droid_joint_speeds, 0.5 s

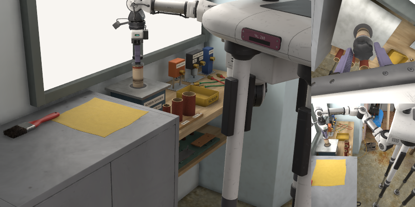R joints 33 118 -94 76 -62 94 163, 811 70 250, 0 -1 -100, 86 -51 0, 50. Torso joints 570. Base. Camera -844 1050 815, 78 -50 -37, -54 -84 0

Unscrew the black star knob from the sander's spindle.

[0.00, -0.01, 0.01, 0.00, -0.01, 0.01, -0.11, 1.00, 0.000, 0.000, 0.000, 0.000]
